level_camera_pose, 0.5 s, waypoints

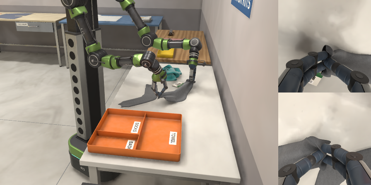R 118 684 1425, 0 100 0, -96 0 -27, 0, tips 0 -10 144, 12 2 146, -12 2 145. L 357 683 1655, 1 100 0, -32 0 -95, 0, tips 0 7 145, 12 -3 146, -12 -3 147. Base. Camera 762, 0 43 90, 100 0 0
R529671606500600500404500473000t500500500i500500500m500500500 L589671664501600500468500405000t500500500i500500500m500500500 B500500500

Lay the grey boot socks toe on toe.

R515660603500600500408500460000t500520490i500485492m500486493 L566660665500600500481500402000t500480489i500516492m500517492
